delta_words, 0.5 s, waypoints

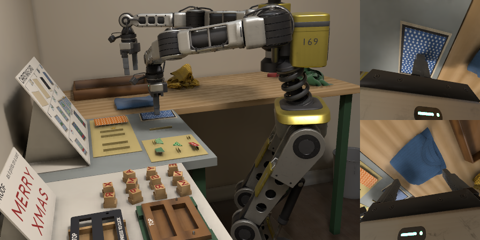R -225 270 1637, 0 100 0, 19 0 98, 110. L -110 405 1423, 0 100 0, -18 0 98, 0. Base. Camera 419, -1 30 95, 100 5 0

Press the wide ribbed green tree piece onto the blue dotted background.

R left 1 tipaway 0 L right 2 up 31 near 37 ccw 7 tipleft 1 open 34 B500500500
